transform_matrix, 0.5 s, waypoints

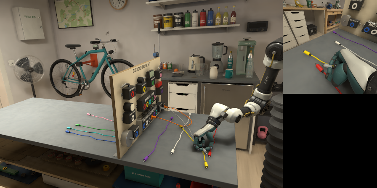R 427 -281 -1, 28 40 -87, 82 -57 0, 1, tips 18 35 105, 18 58 107, 6 43 67, -9 40 60, -21 40 54. Base. Camera 1125 264 560, -52 -80 -29, -83 56 -5
matrix: 0.496 0.823 0.278 0.427 0.721 -0.568 0.397 -0.281 0.485 0.003 -0.875 -0.001; gripper: 0.001; thumb: 0.018 0.035 0.105; index: 0.018 0.058 0.107; middle: 0.006 0.043 0.067; ring: -0.009 0.040 0.060; little: -0.021 0.040 0.054
base: 0.000 0.000 0.000

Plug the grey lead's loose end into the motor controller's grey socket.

matrix: 0.578 0.753 0.313 0.426 0.661 -0.658 0.361 -0.303 0.478 -0.002 -0.878 0.049; gripper: 0.000; thumb: 0.019 0.045 0.100; index: 0.021 0.047 0.102; middle: 0.007 0.044 0.063; ring: -0.010 0.041 0.056; little: -0.021 0.041 0.051
